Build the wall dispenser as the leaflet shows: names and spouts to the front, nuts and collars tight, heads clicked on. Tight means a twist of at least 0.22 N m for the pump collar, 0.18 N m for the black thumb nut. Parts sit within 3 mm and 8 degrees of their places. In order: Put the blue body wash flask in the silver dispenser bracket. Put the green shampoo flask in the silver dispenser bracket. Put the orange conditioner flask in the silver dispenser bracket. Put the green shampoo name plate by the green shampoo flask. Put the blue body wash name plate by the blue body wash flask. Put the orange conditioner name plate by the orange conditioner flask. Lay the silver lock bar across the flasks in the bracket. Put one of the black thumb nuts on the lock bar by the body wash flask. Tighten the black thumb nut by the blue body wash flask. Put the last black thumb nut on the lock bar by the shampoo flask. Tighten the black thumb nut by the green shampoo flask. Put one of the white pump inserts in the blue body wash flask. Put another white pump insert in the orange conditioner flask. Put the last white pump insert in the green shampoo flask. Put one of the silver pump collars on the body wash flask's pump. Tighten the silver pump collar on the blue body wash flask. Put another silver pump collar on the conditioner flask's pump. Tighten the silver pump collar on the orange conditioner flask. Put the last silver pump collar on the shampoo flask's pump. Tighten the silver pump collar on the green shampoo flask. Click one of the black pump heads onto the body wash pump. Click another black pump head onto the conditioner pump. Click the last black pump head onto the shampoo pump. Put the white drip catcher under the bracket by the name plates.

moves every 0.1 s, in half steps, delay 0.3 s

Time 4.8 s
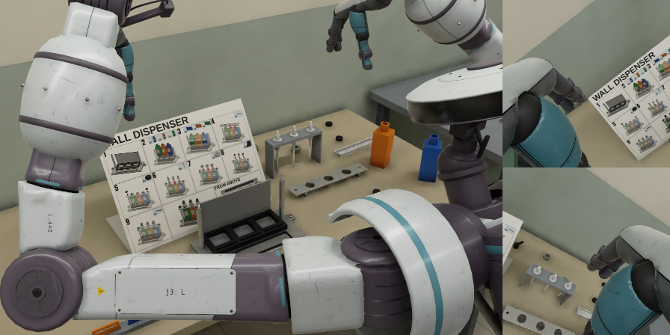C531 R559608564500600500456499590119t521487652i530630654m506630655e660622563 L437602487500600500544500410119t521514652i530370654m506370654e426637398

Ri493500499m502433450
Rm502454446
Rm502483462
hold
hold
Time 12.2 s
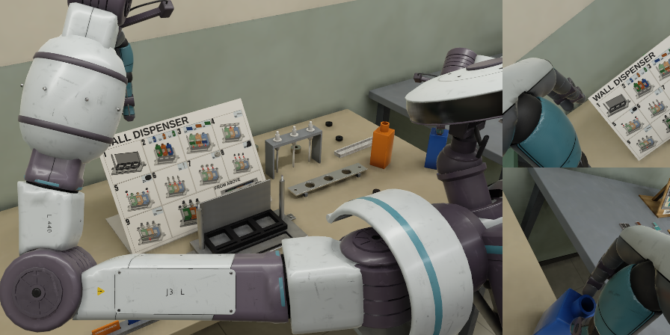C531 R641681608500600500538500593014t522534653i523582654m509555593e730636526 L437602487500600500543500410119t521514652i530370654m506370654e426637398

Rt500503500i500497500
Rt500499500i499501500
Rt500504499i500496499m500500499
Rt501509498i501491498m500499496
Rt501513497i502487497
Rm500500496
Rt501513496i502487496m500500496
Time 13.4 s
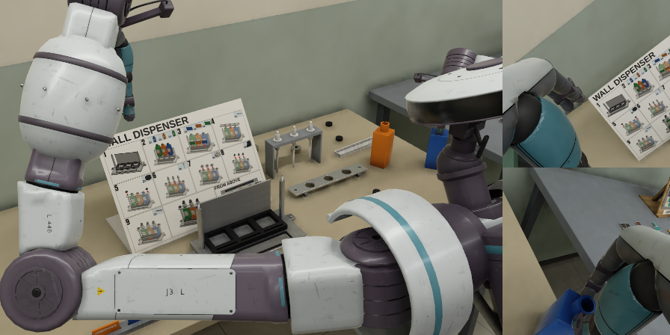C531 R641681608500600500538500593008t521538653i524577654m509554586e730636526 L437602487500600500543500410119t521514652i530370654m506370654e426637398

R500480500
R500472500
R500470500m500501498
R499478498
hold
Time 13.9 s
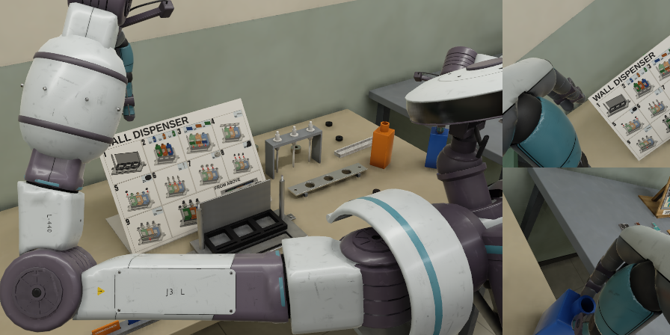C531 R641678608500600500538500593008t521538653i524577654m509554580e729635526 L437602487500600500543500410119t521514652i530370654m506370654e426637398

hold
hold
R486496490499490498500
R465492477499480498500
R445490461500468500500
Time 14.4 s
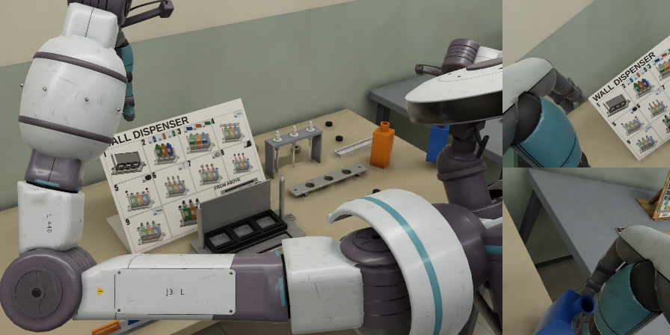C531 R641675608500600500538500593008t521538653i524577654m509555578e729635526 L437602487500600500543500410119t521514652i530370654m506370654e426637398

R431488449500460500500e497492503
R417486440498452501500e494490507
R408482432498446501500e489496511
R403482430499444503500e488494513
R402484428499442503500
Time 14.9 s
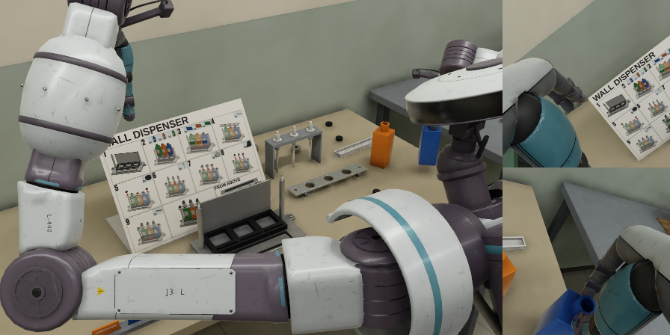C531 R628672599501600500512499599008t521538653i524577654m509555578e728634528 L437602487500600500543500410119t521514652i530370654m506370654e426638399

R402486428496442501500
R402490428496442501500
R403492430496442501500e465496532
R402496428496442501500e459496537
R399498427497444503500e451496540
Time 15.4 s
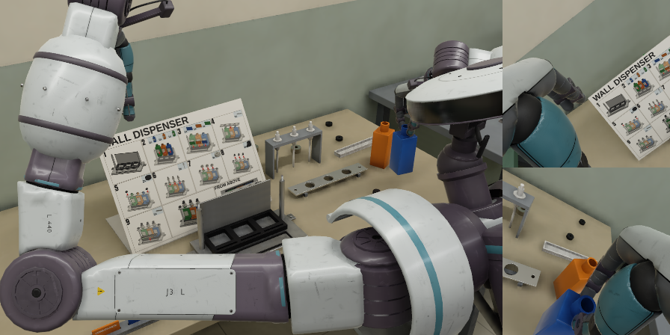C531 R602668579501600500461500592008t521538653i524577654m509555578e722633534 L437602487500600500544500410119t521514652i530370654m506370654e426637398

R399500427499444503500e442498544
R400498429499442503500e438498545
R402502428496442501500
R402502428496442501500
R400502429496444501500e412504549
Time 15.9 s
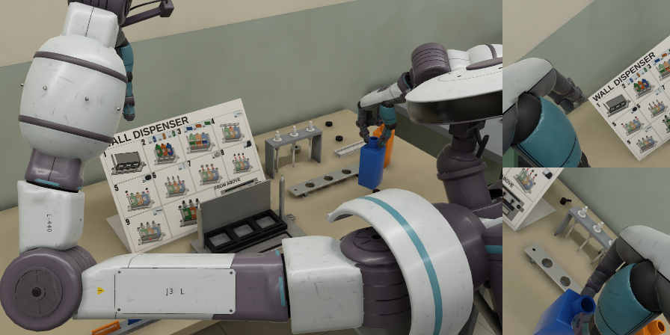C531 R575667560501600501420500559008t521538653i524577654m509555578e707632545 L437602487500600500544500410119t521514652i530370654m506370654e426637398

R399502427496444501500e403506548
R399498427497442503500e395510544
R399500427497442503500e389510540
R402500428498444501500
R402500428498444501500
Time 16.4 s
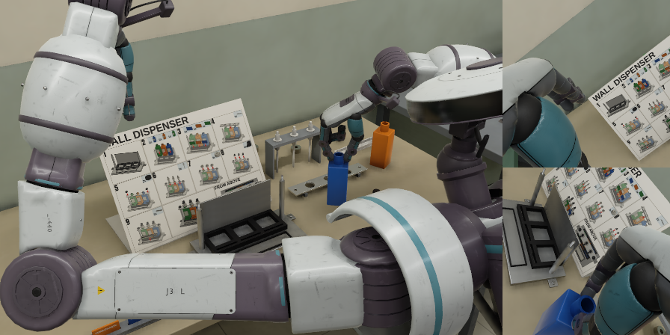C531 R546667539501600500400501505008t521538653i524577654m509555578e681633558 L437602487500600500544500410119t521514652i530370654m506370654e426637398

R402502433496444501500
R407506463498454501500e379520514
R417512495498466501500e404514507
R438514528499482503500
R458514546499494503500
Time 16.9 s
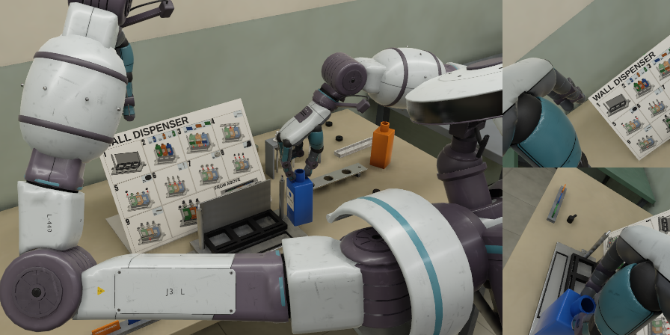C531 R523667522501600500409501459008t521538653i524577654m509555578e647637565 L437602487500600500544500410119t521514652i530370654m506370654e426637398

R473510547
R479508536
R488504519
hold
hold
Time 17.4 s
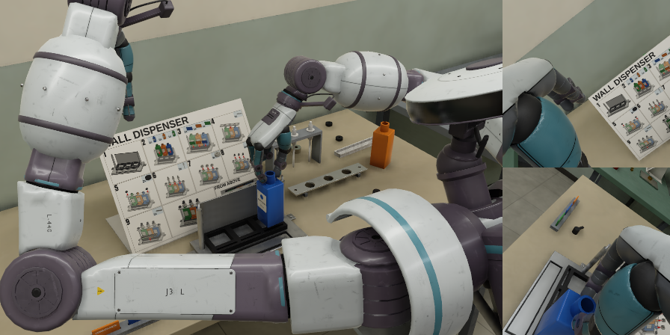C531 R508671532500600499414500449008t521538653i524577654m509555578e636641565 L437602487500600500543500410119t521514652i530370654m506370654e426637398

R502500499
hold
hold
R501502502
R500504504500502500500
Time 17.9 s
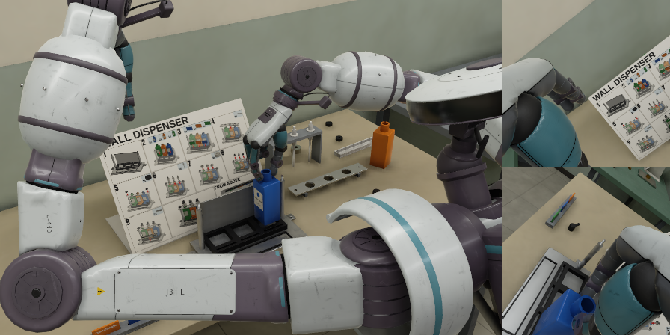C531 R508671533500600499414500449008t521538653i524577654m509555578e636641565 L437602487500600500543500410119t521514652i530370654m506370654e426637398

R498506507501504502500
R498508507503506501500t503514497i502488497
R498508505503504501500
R499508503e504498500
R499510503e504500500
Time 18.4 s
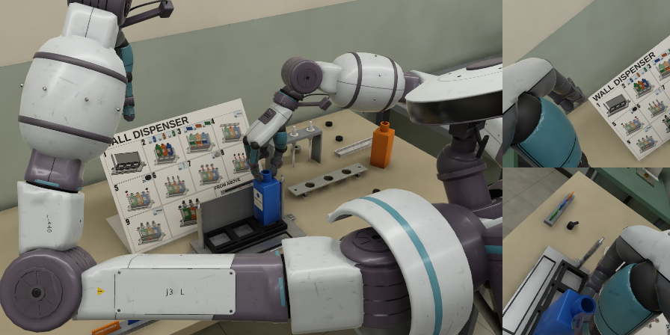C531 R508672534499600500413499451008t521538653i524577654m509555578e637642565 L437602487500600500543500410119t521514652i530370654m506370654e426637398

R500510500e502504499
R500512500e502506499
R500512500
R500510500
R500508500
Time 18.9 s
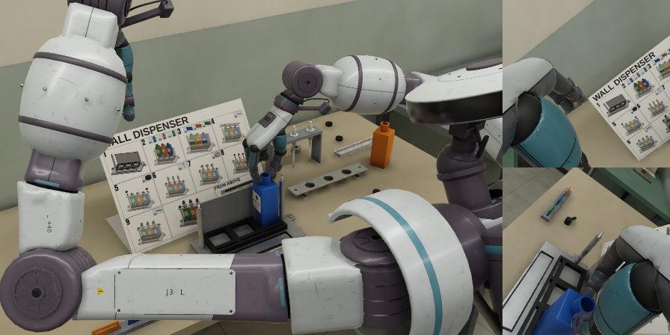C531 R508675534499600501412499452008t522538653i524578655m509555578e637642565 L437602487500600500543500410119t521514652i530370654m506370654e426637398

R500506500
hold
hold
R500502500500504500500t501509497i501491497
R500502500500506500500t500503499i500497499
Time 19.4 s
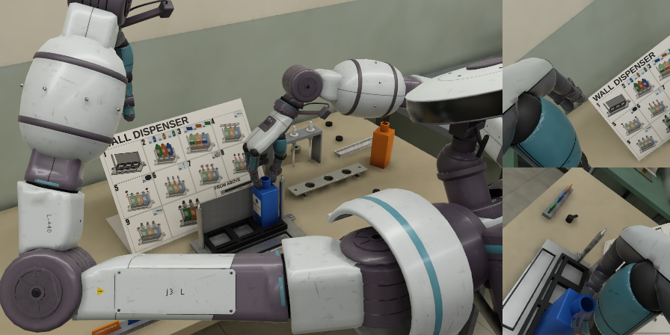C531 R508677535499600501412499452008t522538653i524578655m509555578e638643565 L437602487500600500543500410119t521514652i530370654m506370654e426637398

R500502500500506500500t500499500i500501500
R500500500500504500500
R500500500500504500500t501500500i500501500
R498500501500508500500t501499500i500501500
R496500501499534498500t501497500i500503500
R496498501497562499500t500492500i499507500m500499505e520464501
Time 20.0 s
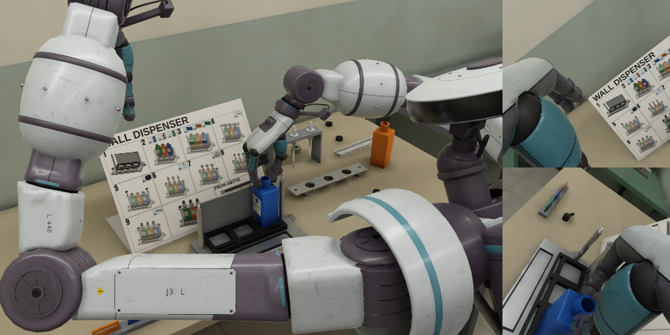C531 R508677534499600501410499456011t521536653i523580655m509555578e638643565 L437602487500600500543500410119t521514652i530370654m506370654e426637398

R499496503500576500500t500491500i499509500m500498508e515482501
R501496502501578502500i499506500m500499511e502504499
R500498500501580502500
R500496500503582501500t500499500m500501506
R499498498502582499500
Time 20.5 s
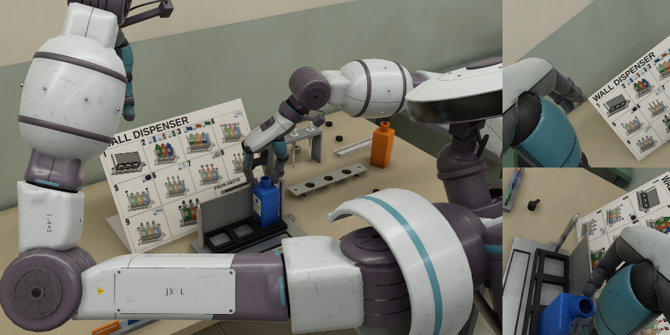C531 R507677535501600499400501500022t522528653i523588655m509554585e641640565 L437602487500600500543500410119t521514652i530370654m506370654e426637398

R499498496502582499500
R499500496502582499500e428472495
R499502496504580499500e422458493
R499500498504554499500
R499500498504522499500
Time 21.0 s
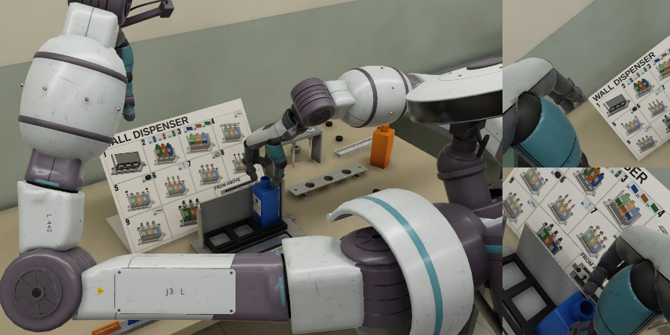C531 R507677534500600498427501568025t522526653i522589655m509554592e629636565 L437602487500600500544500410119t521514652i530370654m506370654e426637398

hold
hold
Rt500501500i500498500
R500500500t499505500i500495500
Ri500494500
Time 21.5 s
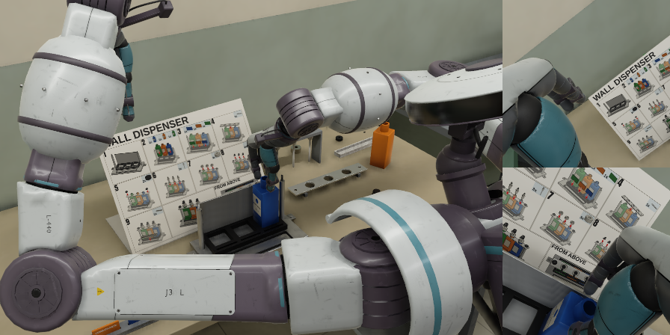C531 R507678534499600500452500588025t522526653i522589655m509554592e622632564 L437602487500600500543500410119t521514652i530370654m506370654e426637398

Rt500505500i501494500
Rt500504500i501494500
Rt500504500i501494500
Rt500504500i500495500
Rt500504500i500495500
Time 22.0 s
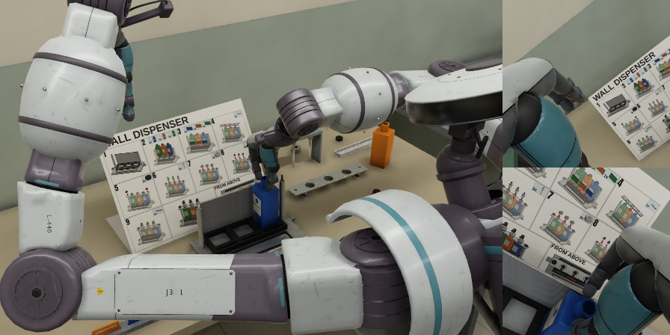C531 R507678534500600500452500588016t521532653i523582655m509554592e622632564 L437602487500600500543500410119t521514652i530370654m506370654e426637398

Rt500501500i500499500
Rt500504499i501495499
Rt501509497i502491497m500500496
Rt501513497i502487496
Rt501512497m500500496
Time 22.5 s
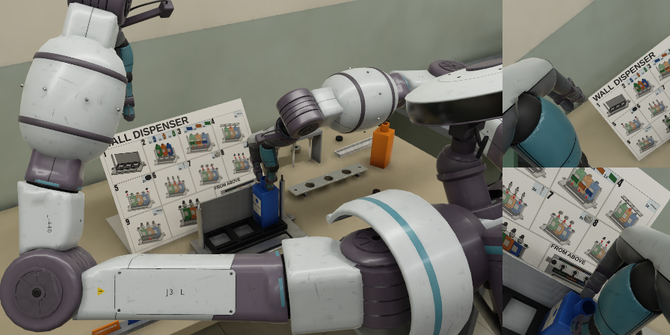C531 R507677534500600500452500588010t521535653i524577655m509554592e622632564 L437602487500600500543500410119t521514652i530370654m506370654e426637398

Rt501513497i501487496m500500496
R500490500i502487496m500500496
R500478500t502514496m500500496e502480499
R502472495500496500500m500500496
R505476490498492501500m500500496
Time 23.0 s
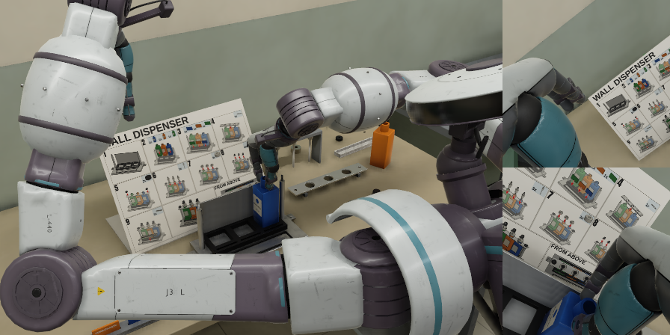C531 R507677534500600500452500588009t521536653i524575655m509555586e622632564 L437602487500600500543500410119t521514652i530370654m506370654e426637398

R507486489498482501500m500500496
R506492493500472500500
R505498496500468500500m500501498
R503498497498466501500
R503498497498464501500
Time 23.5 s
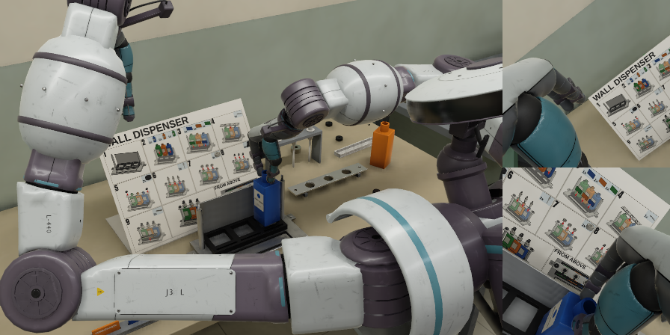C531 R508672532500600500441500581008t521537653i524576655m509555580e626629564 L437602487500600500543500410119t521514652i530370654m506370654e426637398

R502498499500462500500e536508504
R502500499500462500500
R503500501498464501500
R503500501498464501500e535510502
R503500501498464501500
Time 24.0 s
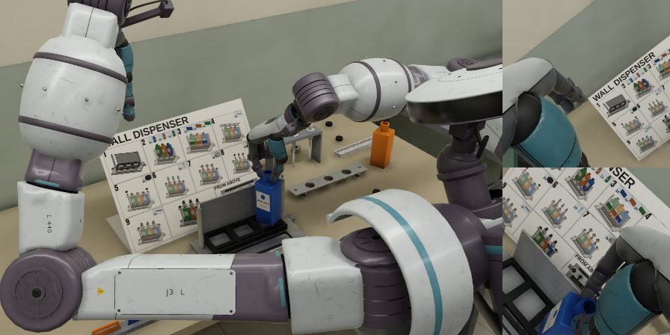C531 R509672532500600500418500557009t521537653i524576655m509556579e634632565 L437602487500600500543500410119t521514652i530370654m506370654e426637398

R502500499498464501500
R500502500498464501500
R500500500498464501500
R503500501498464501500
R502500499498462501500e511508500
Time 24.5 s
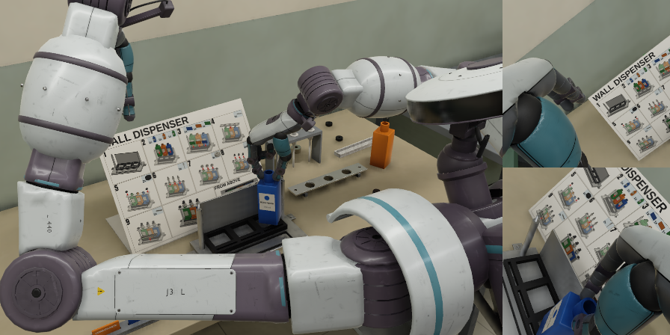C531 R509672531500600499403500526009t521537653i524576655m509556579e640635565 L437602487500600500543500410119t521514652i530370654m506370654e426637398

R502500499498462501500
R500500500500464500500
R500500500500464500500
R500500500498464501500
R501500502497464499500
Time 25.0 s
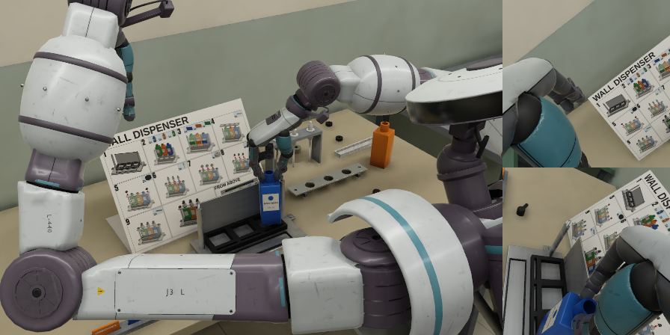C531 R510672531500600499400500491009t521537653i524576655m509556579e642638565 L437602487500600500543500410119t521514652i530370654m506370654e426637398

R501500502499466498500
R499500503499468498500
R498498505500474500500e485506499
R498500505498482501500
hold
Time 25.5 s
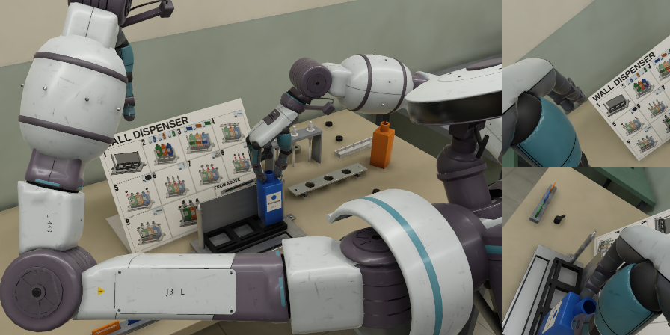C531 R510672532500600499408500460008t521537653i524576655m509556579e639643565 L437602487500600500543500410119t521514652i530370654m506370654e426637398

hold
R500498500
hold
Rt503513497
R496502501
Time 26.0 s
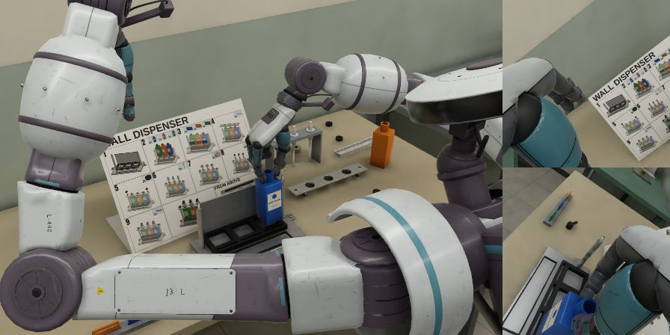C531 R509672532500600498412499453008t521537653i524576655m509556579e638643565 L437602487500600500543500410119t521514652i530370654m506370654e426637398

R495506504501500502500
R493508505501502504500
R493508505
R496508501501502502500
R498510501
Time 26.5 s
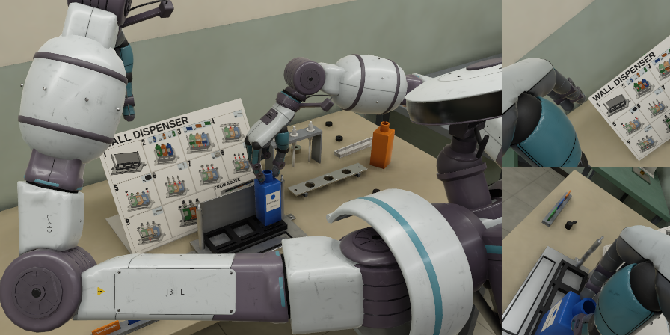C531 R508673533499600499412498453009t522536653i524575655m509556579e638644565 L437602487500600500543500410119t521514652i530370654m506370654e426637398

R500510500
R500512500
R500498500
hold
hold
